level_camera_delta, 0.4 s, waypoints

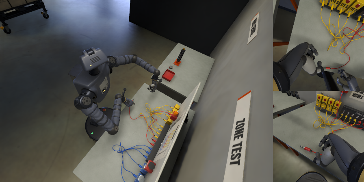R 67 1240 698, 12 91 40, 92 5 -39, 13, tips 17 27 106, 17 67 108, 6 43 74, -10 40 66, -21 39 60. L 266 1129 789, -63 62 -47, -69 -73 -2, 13, tips 17 -27 106, 17 -67 108, 7 -43 74, -10 -40 66, -22 -39 60. Base. Camera 1311, 9 82 57, 99 -11 0

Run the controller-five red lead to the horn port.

R511528536497497495501t500500500i500500500m500500500r500500499l500500500 L437523593497543497501t500500501i500500500m500500500r500500500l500500500 B500500500
